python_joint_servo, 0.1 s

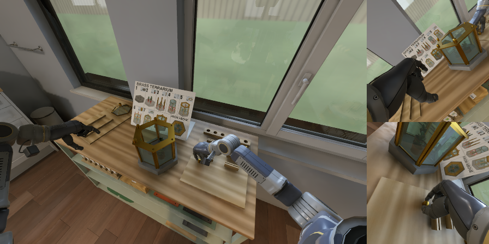R joints 51 47 -82 89 52 -58 -9, 521 -128 26, 0 1 -100, 75 66 0, 6, tips 15 31 124, 15 61 126, 7 43 74, -10 40 66, -21 39 60. L joints 63 56 -44 72 87 -82 -54, 552 366 202, 24 -24 -94, -67 66 -34, 51, tips 15 -2 124, 15 -92 125, 6 -44 74, -10 -40 66, -21 -39 60. Torso joints 580. Base. Camera 118 -7 650, 75 -7 -66, -9 -100 0
right.servo_j([0.887, 0.813, -1.428, 1.555, 0.913, -1.021, -0.166])
right.gripper.move(0.006)
right.move_thumb(0.015, 0.031, 0.124)
right.move_index(0.015, 0.061, 0.126)
right.move_middle(0.007, 0.043, 0.074)
right.move_ring(-0.010, 0.040, 0.066)
right.move_little(-0.021, 0.039, 0.060)
left.servo_j([1.108, 0.985, -0.759, 1.263, 1.526, -1.437, -0.950])
left.gripper.move(0.051)
left.move_thumb(0.015, -0.002, 0.124)
left.move_index(0.015, -0.092, 0.125)
left.move_middle(0.006, -0.044, 0.074)
left.move_ring(-0.010, -0.040, 0.066)
left.move_little(-0.021, -0.039, 0.060)
torso.move(0.580)
base.move(0.000, 0.000, 0.000)

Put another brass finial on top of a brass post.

right.gripper.move(0.002)
right.move_thumb(0.015, 0.032, 0.124)
right.move_index(0.016, 0.057, 0.125)
right.move_middle(0.006, 0.043, 0.074)
